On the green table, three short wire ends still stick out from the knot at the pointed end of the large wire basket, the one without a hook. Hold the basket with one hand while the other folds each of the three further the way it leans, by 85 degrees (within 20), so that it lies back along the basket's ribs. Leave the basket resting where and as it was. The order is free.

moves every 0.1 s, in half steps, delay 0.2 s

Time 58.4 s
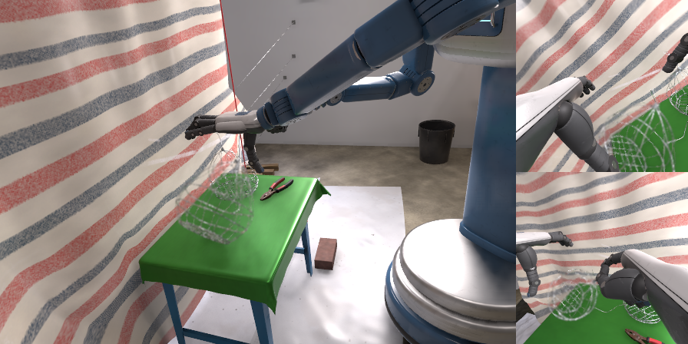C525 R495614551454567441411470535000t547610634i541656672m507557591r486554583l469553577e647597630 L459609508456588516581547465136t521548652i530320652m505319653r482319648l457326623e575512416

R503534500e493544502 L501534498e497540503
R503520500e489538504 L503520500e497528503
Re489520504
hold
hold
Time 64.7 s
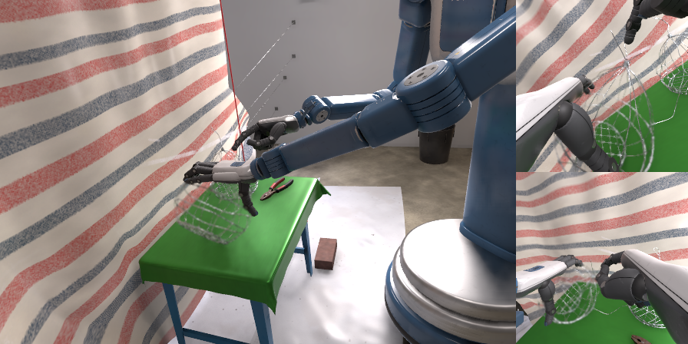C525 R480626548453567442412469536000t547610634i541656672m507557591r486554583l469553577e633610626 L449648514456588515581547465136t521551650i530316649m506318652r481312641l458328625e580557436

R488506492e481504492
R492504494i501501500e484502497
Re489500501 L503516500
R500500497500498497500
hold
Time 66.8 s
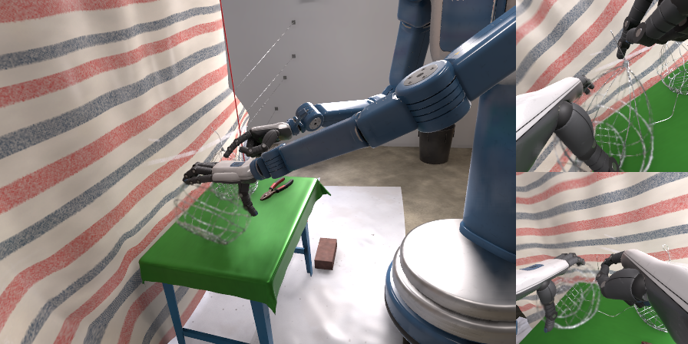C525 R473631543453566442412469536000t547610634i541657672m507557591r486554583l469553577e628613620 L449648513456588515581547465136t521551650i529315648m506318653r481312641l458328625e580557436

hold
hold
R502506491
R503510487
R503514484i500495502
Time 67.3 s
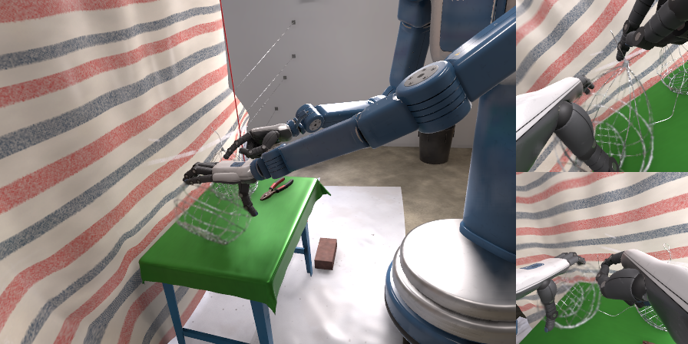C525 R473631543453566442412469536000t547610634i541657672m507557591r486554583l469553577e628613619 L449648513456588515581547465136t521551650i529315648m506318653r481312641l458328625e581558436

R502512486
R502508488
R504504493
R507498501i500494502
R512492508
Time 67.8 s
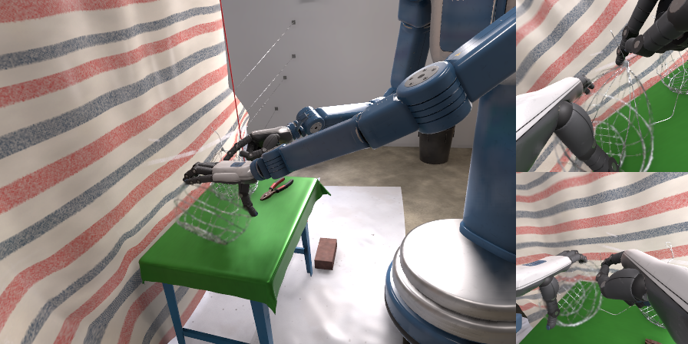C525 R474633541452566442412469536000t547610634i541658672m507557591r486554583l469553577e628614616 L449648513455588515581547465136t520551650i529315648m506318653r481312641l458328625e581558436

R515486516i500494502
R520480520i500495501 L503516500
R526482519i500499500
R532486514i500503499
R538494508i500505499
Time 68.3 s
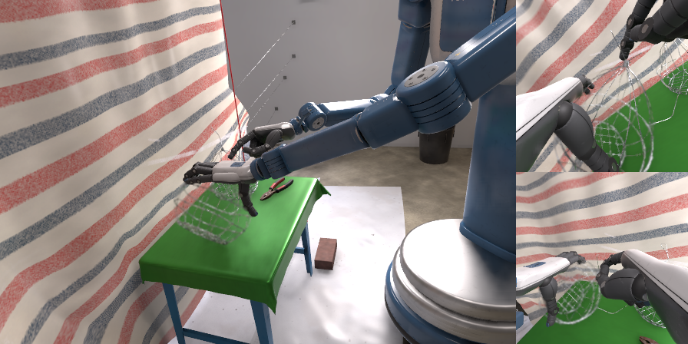C525 R478630545454567442412470536000t547610634i541651674m507557591r486554583l469553577e631612622 L449648514456588515581547465136t520551650i530315648m506318653r482312641l458328625e581558436

R539496504
R533498502
R523498501
hold
R504500498
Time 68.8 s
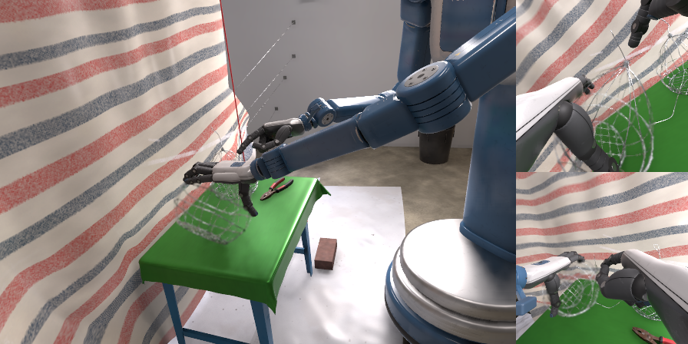C525 R486629546454567442412470536000t547610634i541656673m507557591r486554583l469553577e640611624 L449648514456588515581547465136t520551650i530315648m506318653r482312641l458328625e581558436

hold
hold
Rt493497505i490494503
Rt491477523i489484505
R500498500t490473526i493484505
Rt490474522i502483504
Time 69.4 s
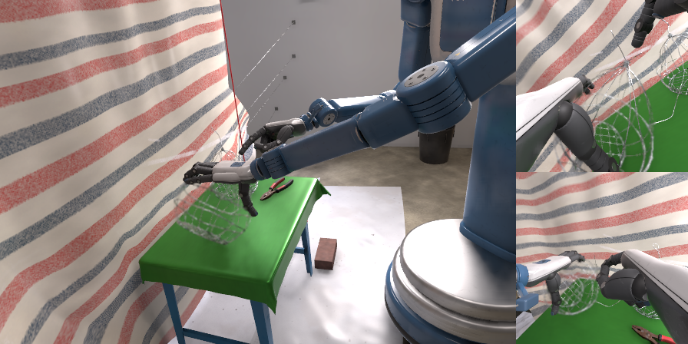C525 R487629546454567442411470535000t541605641i533650676m507557591r486554583l469553577e640610624 L449648514456588515581547465136t520551650i530315648m506318653r482312641l458328625e581558436

Rt492482512i504482503
Rt494489507i502482502
Ri499483501
Ri498483500
Ri498483499
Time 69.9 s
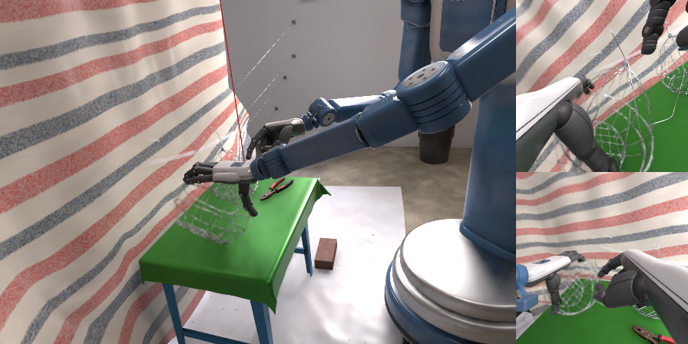C525 R487629546454567442411470535000t530575665i535623680m507557591r486554583l469553577e640610624 L449648514456588515581547465136t520551650i530315648m506318653r482312641l458328625e581558436

Rt500499501i499483498
Rt500496503i499483497
Rt499494505i499485497
Rt499493505i499487498
R495494503i499488498
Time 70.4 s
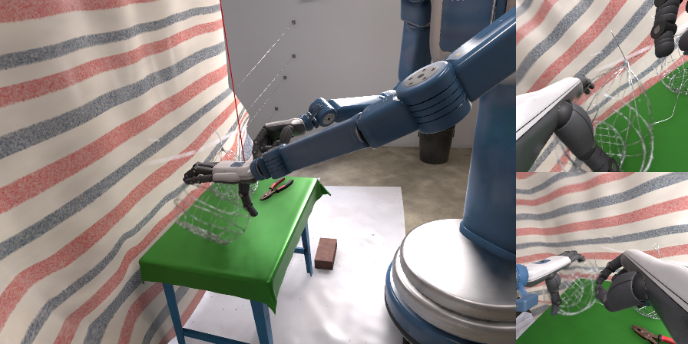C525 R487629546454567442411470535000t529571670i532593677m507557591r486554583l469553577e640610624 L449648514456588515581547465136t520551650i530315648m506318653r482312641l458328625e581558436

R488490505i499489498
R477484509i499488497
R471482512i498488496
R470480514i498487496
R470480514i499487496e459492520
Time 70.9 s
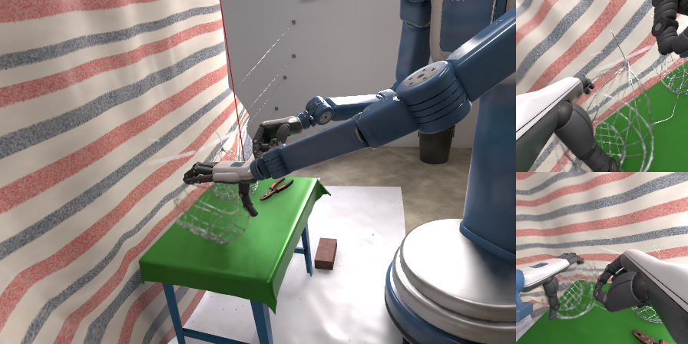C525 R482627548454567442411470535000t528564674i531580676m507557591r486554583l469553577e635610626 L449648514456588515581547465136t520551650i530315648m506318653r482312641l458328625e581558436

R470480514i499487495e459492520
R468480512i499486494e460492519
R468480512
R471480512
R478484510
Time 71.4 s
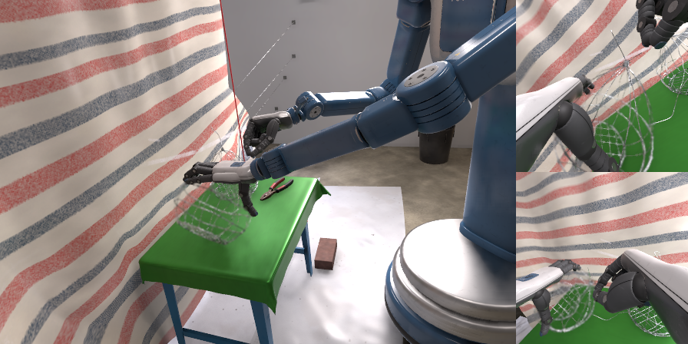C525 R474622551454567442411470535000t528561674i530577675m507557591r486554583l469553577e626608631 L449648514456588515581547465136t520551650i530315648m506318653r482311641l458328625e581558436

R484486507
R492492503
hold
hold
R501498498
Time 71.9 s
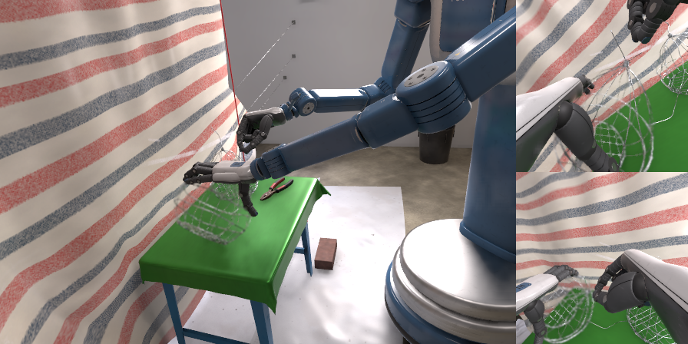C525 R470619553454567442411470535000t528561674i530577675m507557591r486554583l469553577e622606633 L449648514456588515581547465136t520551650i530315648m506318653r482311641l458328625e581558436

R500500497
R495506496
R493514496
R490516494
R490518494
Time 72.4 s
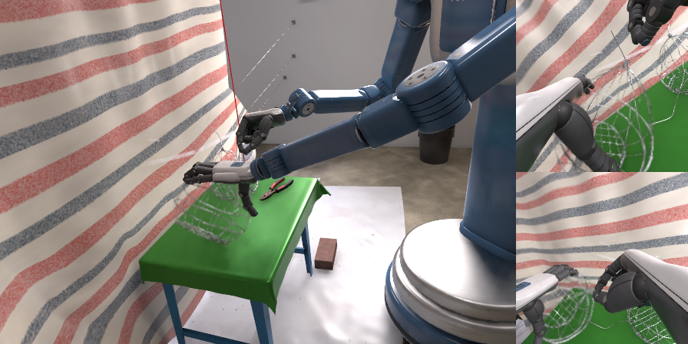C525 R469621553454567442411470535000t528561674i530577675m507557591r486554583l469553577e621607632 L449648514456588515581547465136t520551650i530315648m506318653r482311641l458328625e581558436

R493516496
R494516498
R496516499
R494518500
R493520499
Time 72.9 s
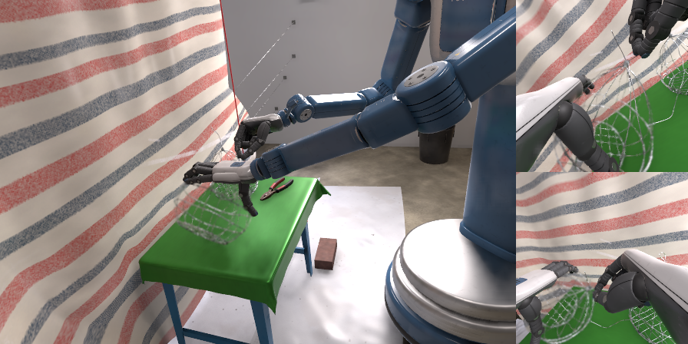C525 R467625552454567442411470535000t528560675i530576675m507557591r486554583l469553577e620608630 L449648514456588515581547465136t521551650i530315648m506318653r481311641l458328625e580557436

R493520496
R495518496 L503516497
R495514496
R494512495
R494512492
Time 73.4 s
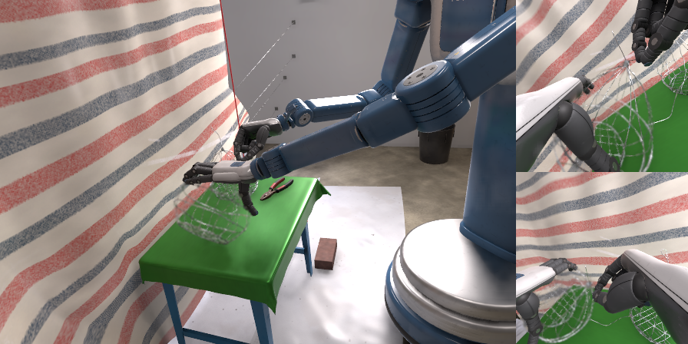C525 R466629552454567442412469535000t528559675i530575675m507557591r486554583l469553577e620609628 L449648514456589514582546466136t522551650i529315648m506318653r481311641l458328625e580557437

R494510492
R494508492
R495506490t501507498
R493506489
R492506488 L506518500
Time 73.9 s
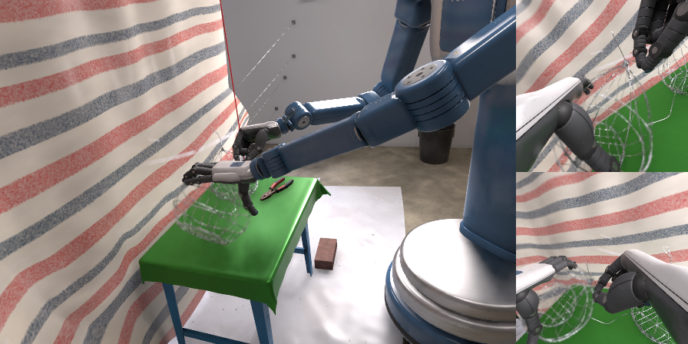C525 R464631550454567442412470535000t527559675i530575674m507557591r486554583l469553577e619610626 L449648514456589514582546467136t523551651i527314647m506319653r481311641l458328625e580557437

R493504486
R493504486
R495504488
R495502490i499485493 Lt498496503m500501500r501504503
R497500495 L507516501
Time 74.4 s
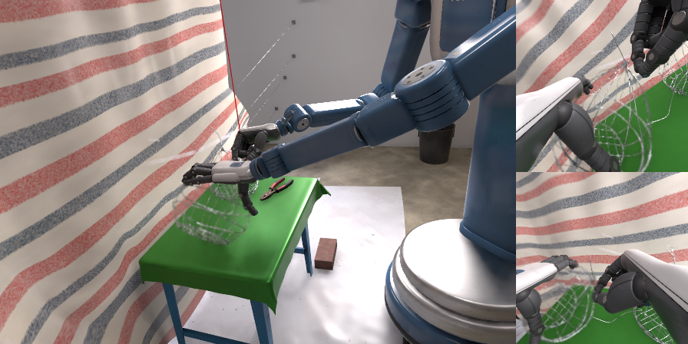C525 R463632548453567442412469536000t527558675i530574674m507557591r486554583l469553577e618611623 L448648513456589515583546467136t523550651i526314647m506319653r481311640l458328625e580557437

R502496501i499485492
R506490508i499485492e495490522
R510482516 L507518501
R515476523i498487493 Li503508506l500499499
R519472524i498490495
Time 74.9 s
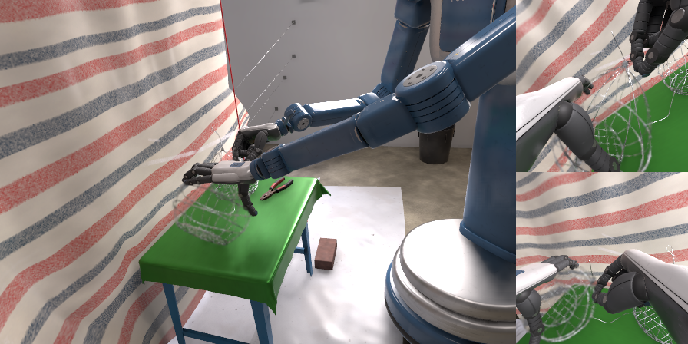C525 R464630549454567442412470536000t528557676i531573674m507557591r486554583l469553577e619610625 L449648514456588515582547466136t522550651i527314647m506320653r482311640l458328625e581558437

R518468518i498490495
R518466510i499490495 Ll500501501
R516464503
R513468500i499490495
R508476499 Ll500499499
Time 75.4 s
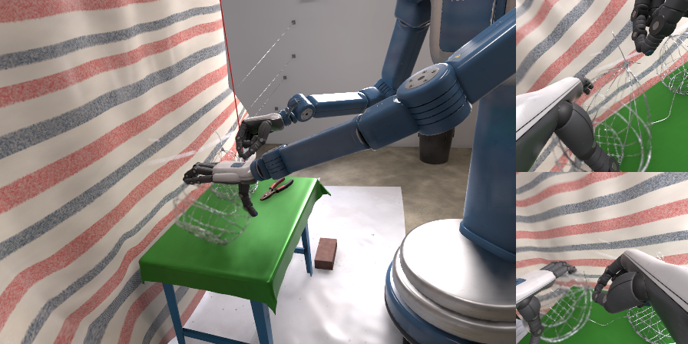C525 R469623554454567442412470536000t528558675i530574674m507557591r486554583l469553577e622607631 L449648514455588515581547465136t521551650i527314647m506320653r483311640l458328625e581559437

R506490500
hold
R501498498
Ll500501501
hold
hold
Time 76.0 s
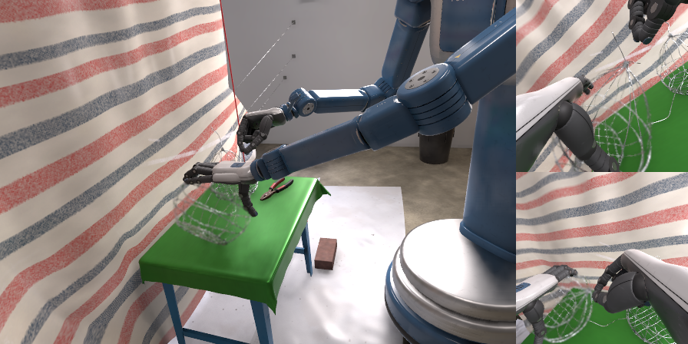C525 R470620554454567442411470535000t528559675i530575674m507557591r486554583l469553577e622607632 L449648514455588515581547465136t521551650i527314647m506320653r483311640l458327625e581559437

R493510499
R486522501 Ll500499499
R482528500
R480528502
R482526500 Ll500501501
R483524501e483500496
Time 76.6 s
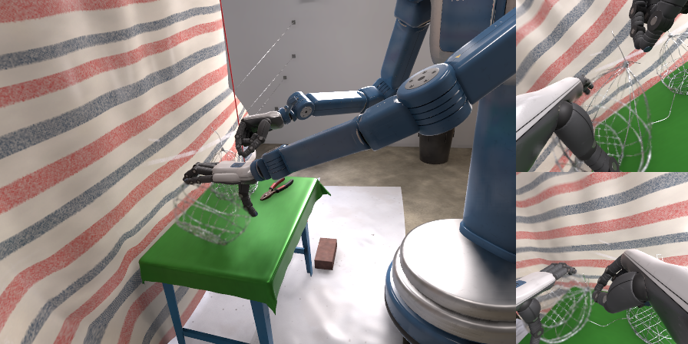C525 R467624554454567442411470535000t528559675i530575674m507557591r486554583l469553577e620607631 L449648514455588515581547465136t521551650i527314647m506320653r483310640l458327624e581559437

R487520497
R489514491 Ll500499499
R493512486
R493508486
R495510488500500500500
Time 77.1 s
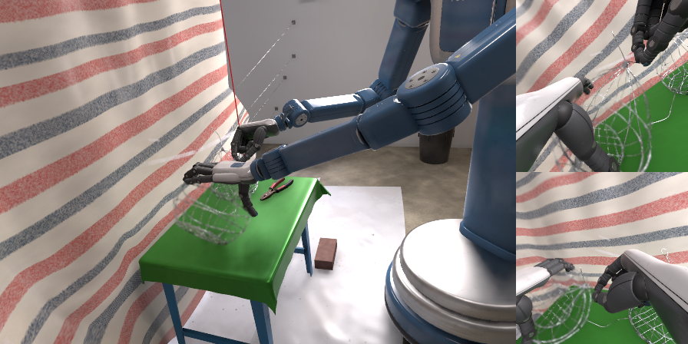C525 R463630553454567442411470535000t528558675i530574674m507557591r486554583l469553577e617608629 L449648514455588515581547465136t521551650i527314647m506320653r483311640l458327624e581559437

R496510489 Ll500501501
L504518501
hold
hold
R499504492 Ll500499499
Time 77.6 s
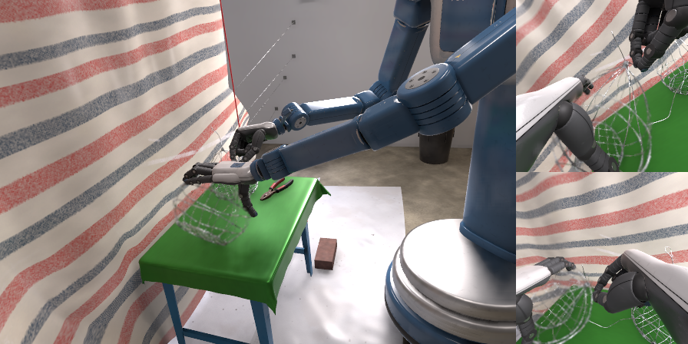C525 R461631551454567441412470535000t528559675i530575674m507557591r486554583l469553577e616609627 L449648514455588515581547465136t520551650i527314647m506320653r483310640l458327624e581559437

R498504487
R496504486
R496504486
R496504486 Ll500501501
R499504486t501508498i499489496
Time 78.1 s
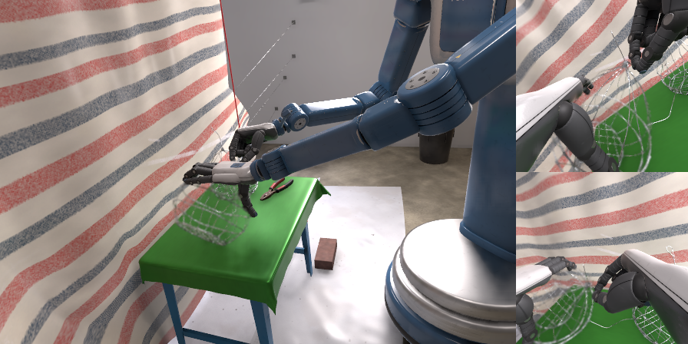C525 R461632550454567442412470535000t528559675i530575674m507557591r486554583l469553577e616610625 L449648513455588515581547465136t520551650i527314647m506320653r483310640l458326623e581559437

R500504487i499488495
R499502489i499487495 Ll500499499
R501502490t501509497i499487494
Ri499492496
R506498500t502510497i499493497 Ll500501501
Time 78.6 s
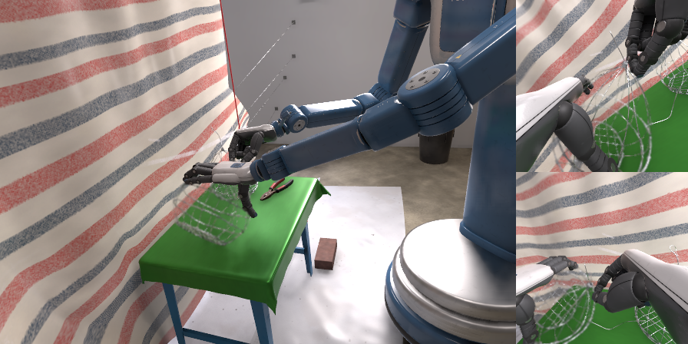C525 R460632548454567442412470536000t527557677i530570673m507557591r486554583l469553577e615610624 L449648513455588516581547464136t518551650i527314647m506320653r483310640l458327624e581559436

R509492508i499494497
R514484517i499493497
R517478523
R519472524 Ll500499499
R520470520
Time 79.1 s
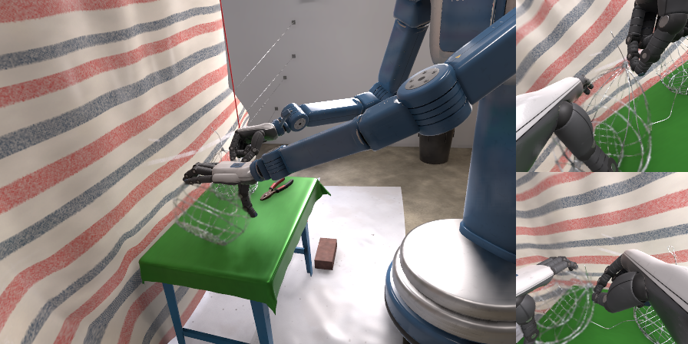C525 R462630550454567442412470535000t527556677i530572673m507557591r486554583l469553577e617609627 L449648514455588515581547464136t519551650i528314647m506320653r483310640l458327624e581559437

R519468511
R519466506
R514472502
R510478501
R506488500 Ll500501501
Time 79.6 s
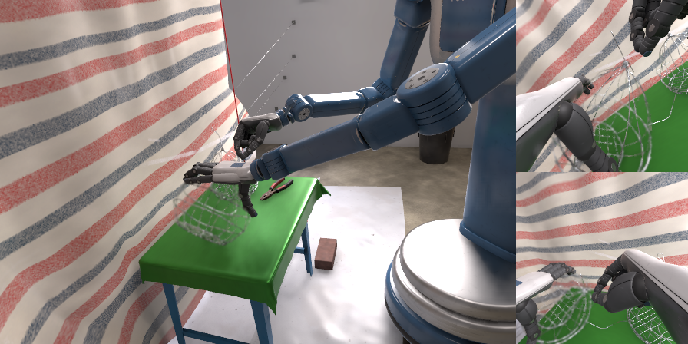C525 R467622554454567442412470536000t527556677i530572673m507557591r486554583l469553577e620607632 L449648514455588515581547465136t519551650i528314647m506320653r483310640l458326623e581559437

hold
hold
hold
Ll500499499
R501496498
R499488489e486498504
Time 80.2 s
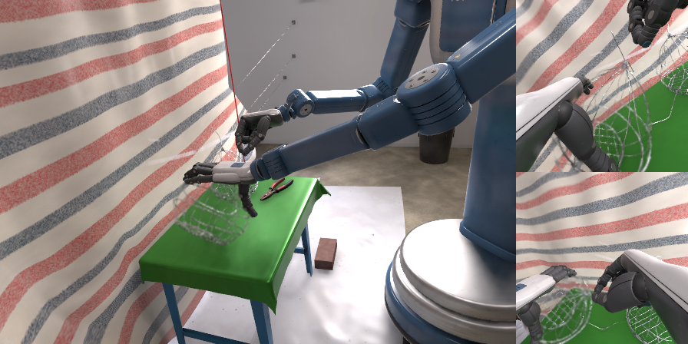C525 R468621554454567442411470535000t527556677i530572673m507557591r486554583l469553577e620606633 L449648514455588515581547465136t519551650i528314647m506320653r483310640l458327624e581559437

R496478480e479500497
R494472476e477502491
R494472476e479504487 Ll500501501
R495482478e482504487
R496490480e483506486
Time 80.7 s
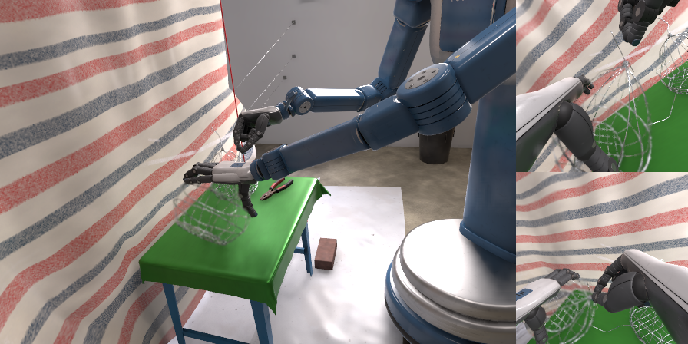C525 R466616550454567442412470535000t527556677i530572673m507557591r486554583l469553577e617607631 L449648514455588515581547465136t519551650i528314647m506320653r483310640l458327624e581559437

R496496483e488506487
R497498485e489506488 Ll500499499
R496496480e487506484
R492498475e484508479
R491498474e483508477
